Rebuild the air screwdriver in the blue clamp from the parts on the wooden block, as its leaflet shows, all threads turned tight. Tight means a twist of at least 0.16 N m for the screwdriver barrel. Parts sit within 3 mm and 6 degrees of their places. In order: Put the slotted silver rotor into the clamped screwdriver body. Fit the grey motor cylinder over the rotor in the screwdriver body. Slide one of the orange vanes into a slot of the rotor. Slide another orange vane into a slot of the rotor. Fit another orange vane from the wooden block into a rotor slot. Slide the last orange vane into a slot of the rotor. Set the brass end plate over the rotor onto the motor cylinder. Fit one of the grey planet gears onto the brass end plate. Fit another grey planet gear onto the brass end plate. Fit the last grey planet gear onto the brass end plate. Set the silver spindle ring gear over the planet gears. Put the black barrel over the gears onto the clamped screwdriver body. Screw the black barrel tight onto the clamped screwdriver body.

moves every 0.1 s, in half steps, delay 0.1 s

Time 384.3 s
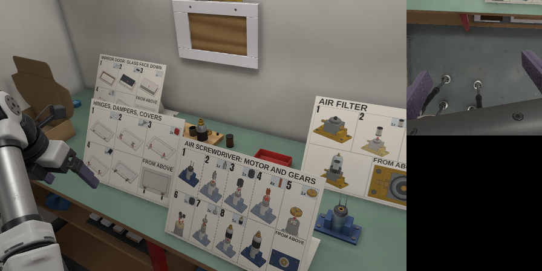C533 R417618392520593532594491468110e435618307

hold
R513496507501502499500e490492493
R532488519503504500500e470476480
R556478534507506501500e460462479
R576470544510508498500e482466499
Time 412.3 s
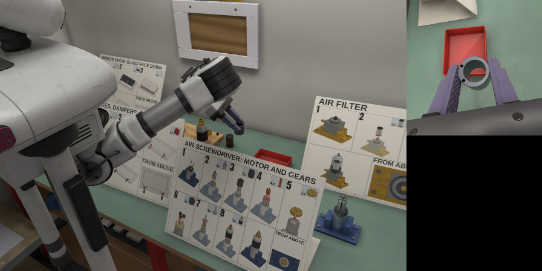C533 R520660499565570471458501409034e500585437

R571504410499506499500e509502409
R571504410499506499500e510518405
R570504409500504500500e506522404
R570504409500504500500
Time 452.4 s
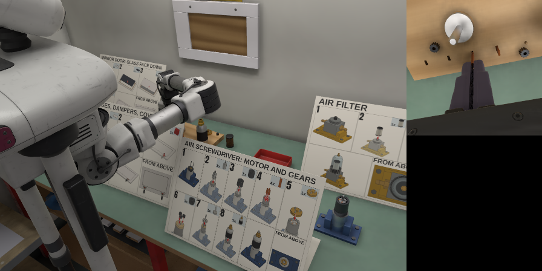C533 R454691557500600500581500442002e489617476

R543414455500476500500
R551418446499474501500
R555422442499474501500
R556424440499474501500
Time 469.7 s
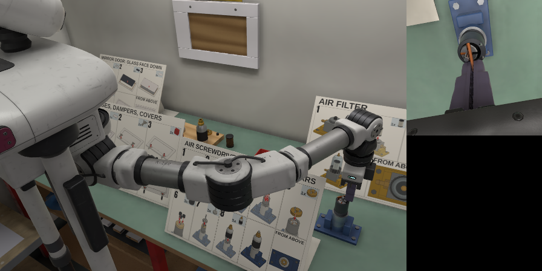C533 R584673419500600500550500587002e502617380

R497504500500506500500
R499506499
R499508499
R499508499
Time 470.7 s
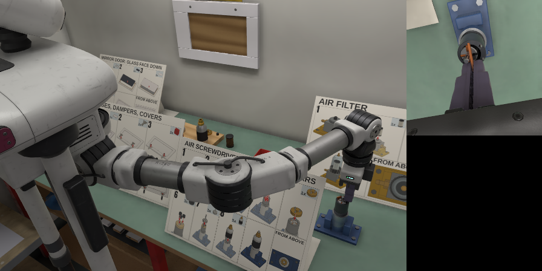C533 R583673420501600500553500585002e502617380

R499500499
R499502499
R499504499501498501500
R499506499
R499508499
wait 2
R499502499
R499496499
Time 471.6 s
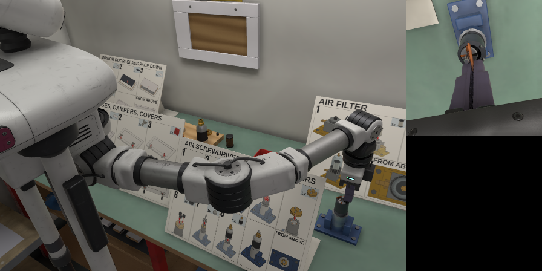C533 R583673420500600501552499585002e502618380

R499494499
hold
hold
hold
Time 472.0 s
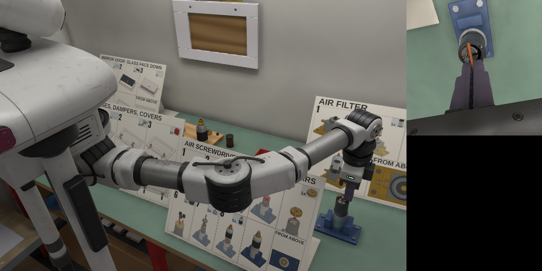C533 R583673420500600500552499585002e502617380

R503500500
R503500503
R504498504
R506494505
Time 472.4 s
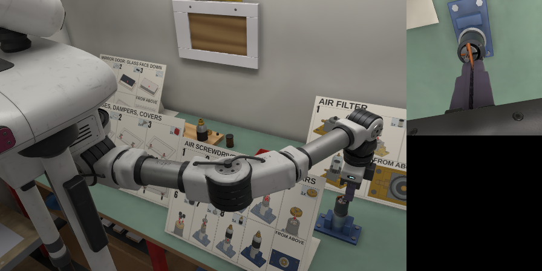C533 R583672420500600500552500585002e502617380

R506488503
R503482500
R501478499
R501480499
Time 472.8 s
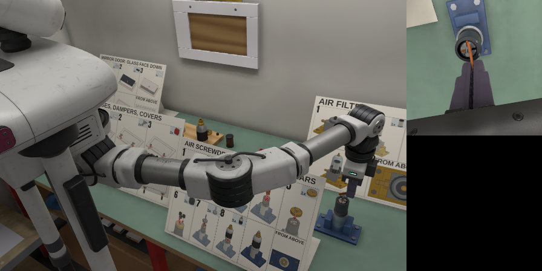C533 R584670420500600500552500585002e502616382

R501488499
hold
hold
R508500491500508500500
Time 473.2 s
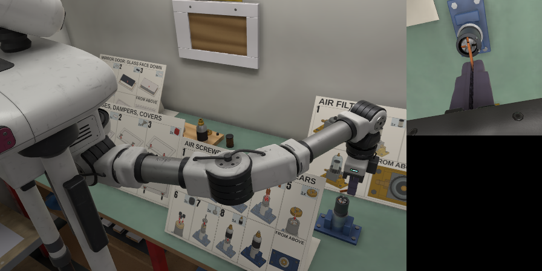C533 R585668420500600500552500585002e502615382

R516500483500512500500
R523504478500510500500
R526510478
R522518480
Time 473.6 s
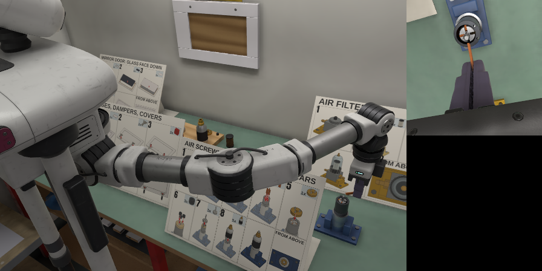C533 R588668416500600501557500582002e503615384

R517526485499500499500
R510532493
R501534499
R496528502
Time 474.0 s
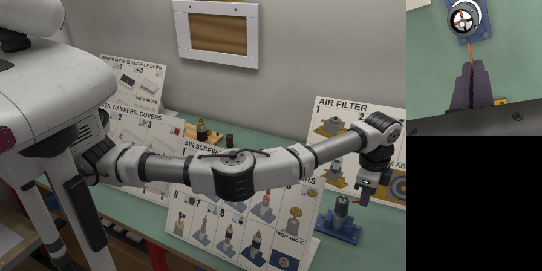C533 R591674414500600500557500582002e505617387

R496520502
R499512501
hold
hold
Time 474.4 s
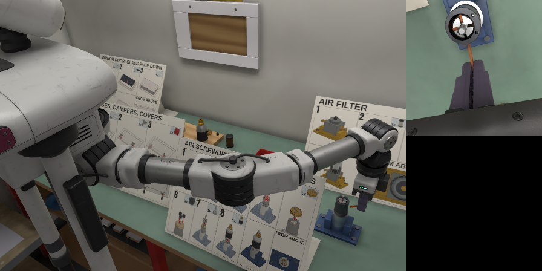C533 R590677414500600500557500582002e504620386

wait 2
R499500501
R497498503
R496494502
R496490502
R496490502
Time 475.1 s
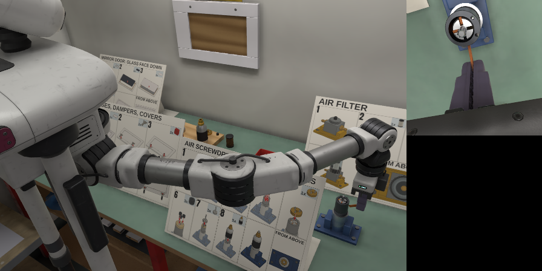C533 R590677415500600500557500582002e504619385

R496492504
R495492506
R493490507
R492490509
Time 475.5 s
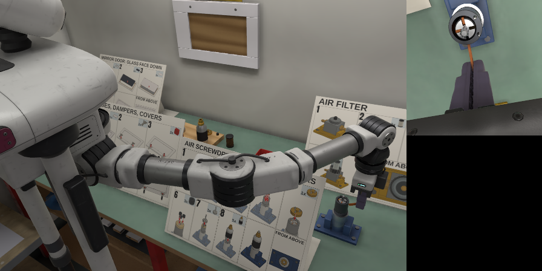C533 R589675414501600499558500582002e504618384

R492490509
R492490509
R489492509
R489492509
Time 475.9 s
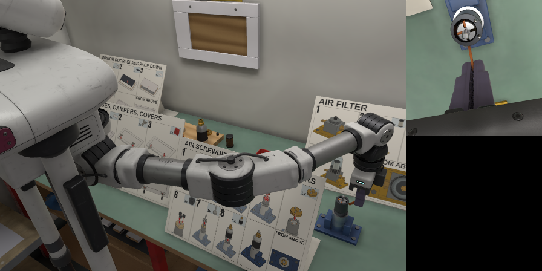C533 R589674415501600499558500582002e503617384

R489494509
R490494510
R492496509
hold
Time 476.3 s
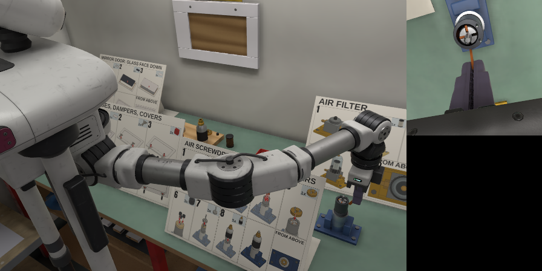C533 R587672416501600499558500582002e503617382

hold
hold
R500498503500500500500
R504496498497500494500
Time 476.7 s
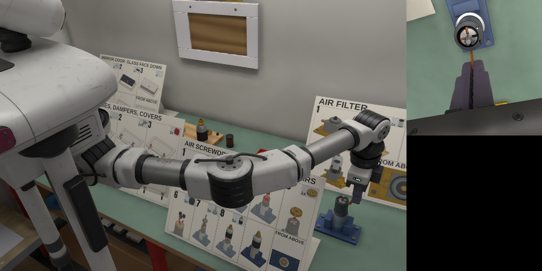C533 R587672416501600499558500582002e503617382

R503490500490500485500
R499486501484500476500
R490486505481500474500
R487490507481500474500
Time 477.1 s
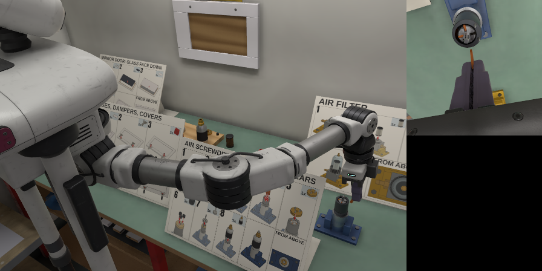C533 R587670417514599491557500582002e501614379

R485496510484500476500
R485500510487500479500
R490502505491500486500
R497500503
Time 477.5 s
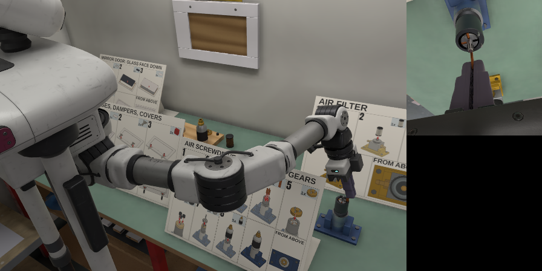C533 R584669419530593480557499582002e497610373

hold
hold
R499502501
R497502503
R497502503
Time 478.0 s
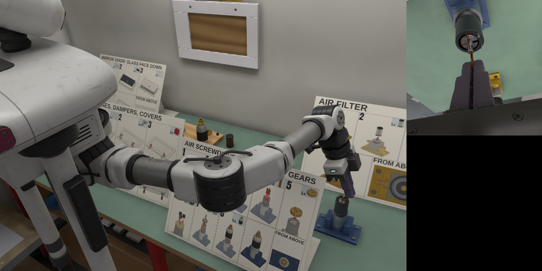C533 R584669419531593479558499582002e497610373

hold
hold
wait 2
R499502501499500501500
R499506501
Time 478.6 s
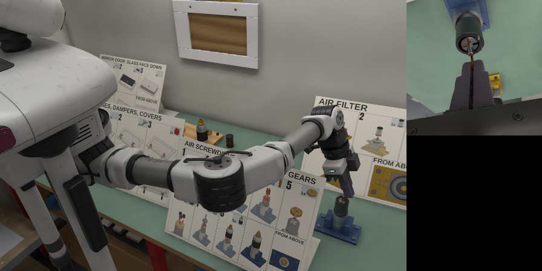C533 R584669419531593479558499582002e497610373

R500508500
R501510499
R500510500
hold
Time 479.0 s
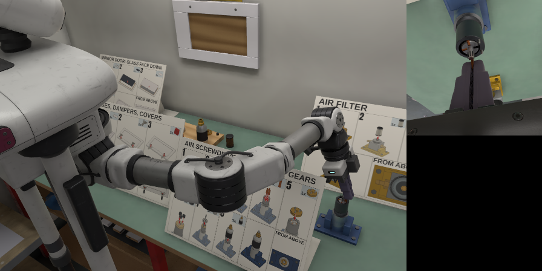C533 R584671419530593479558500582002e497610373

R500502500
hold
hold
R500500500500500500510
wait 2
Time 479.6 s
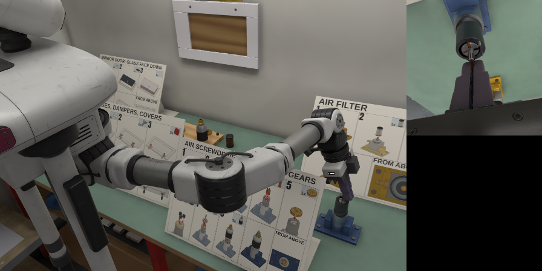C533 R584672419530593479558500582002e498611373

hold
hold
hold
hold
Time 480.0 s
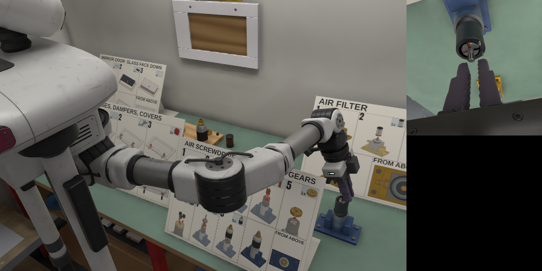C533 R584672419530593479558500582012e498611373

hold
R496476504501504501500
R488454513501510501500
R463458539503518503500
R438480565504522504500
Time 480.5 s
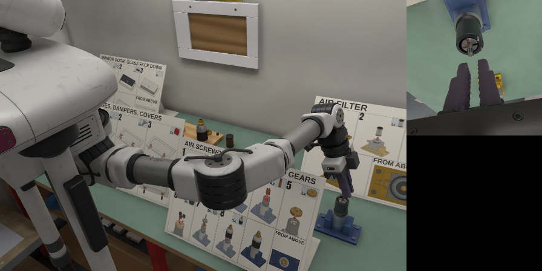C533 R583667420529593478560500580012e497608374

R426494581503526506500e512494525
R423500584503528506500e516500532
R422502586504528504500e516504532
R423502584506528505500
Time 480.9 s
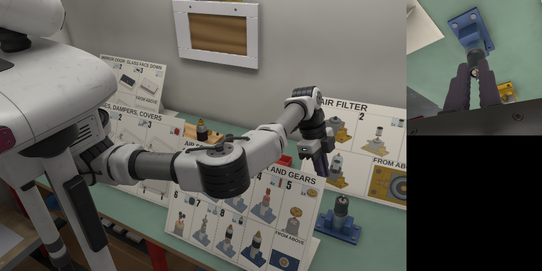C533 R568665436522595476573500568012e500606379

R423502584506528505500
R422502586506526505500
R422500586504526504500
R422500586504528504500
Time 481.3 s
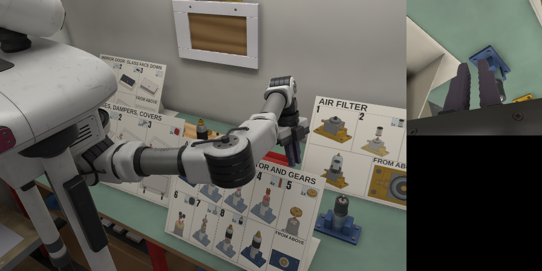C533 R552665454515596477585500552012e503607386

R425500586506528503500e514490552
R425502586506528503500e510478553
R425502586506528503500e510482559
R422502586507526504500
